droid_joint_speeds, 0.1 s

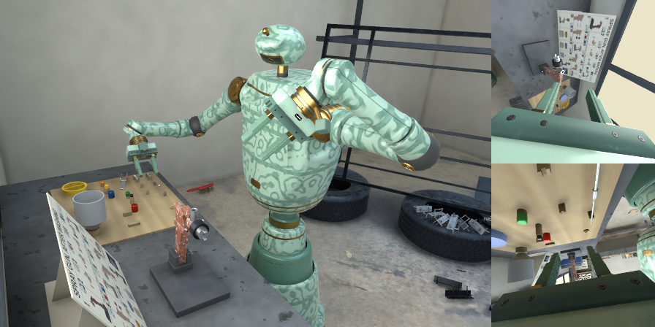R joints 25 48 -11 90 136 -106 135, 451 -289 108, 4 80 -60, -100 3 -3, 50. L joints 2 90 42 112 -100 94 -110, 439 402 435, 62 -35 -70, 69 -18 70, 52. Torso joints 338. Base. Camera 887 1039 708, -51 -77 -37, -84 54 4

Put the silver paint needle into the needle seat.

[-0.49, 0.41, 0.27, 0.02, 0.21, -0.06, -0.34, 0.54, 0.00, 0.00, 0.00, 0.00, 0.00, 0.00, 0.00, 0.53, 0.000, 0.000, 0.000, 0.00]
